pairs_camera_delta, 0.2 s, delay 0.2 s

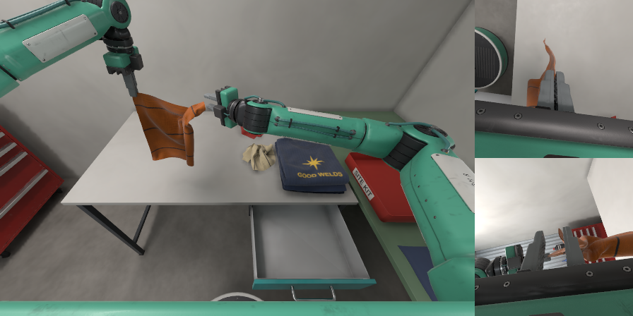R -93 -190 583, -70 -40 59, 10 76 64, 25. L -337 -215 566, -14 69 71, -1 -71 70, 2. Base. Head 0 45. Camera 1469, 0 -70 -71

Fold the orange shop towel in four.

R: position x=+4 y=-13 z=-24 rotation rx=-1.4 ry=-0.5 rz=+0.5 grip=+15 | L: position x=+9 y=-20 z=-32 rotation rx=-0.3 ry=-3.2 rz=+3.2 grip=-2 | base forward=+0 left=+0 turn_left=+0.0 | head pan=+0.0 tilt=+0.1
